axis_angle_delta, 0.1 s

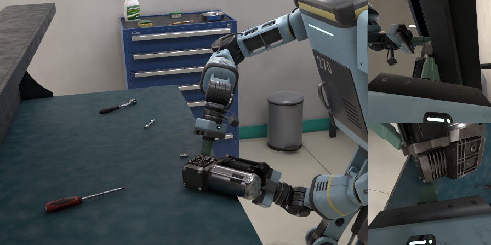R 474 -55 38, 30 29 -91, 62 66 42, 0. L 384 -6 -1, 88 -21 43, 48 50 -72, 0. Base. Camera 712 1391 697, -12 -93 -34, -99 15 -5

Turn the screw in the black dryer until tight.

right position: 0.0 0.1 0.0
left position: 0.0 0.3 -0.2; rotation: -0.92 0.40 0.00 0.7
base: 0.0 0.0 0.0
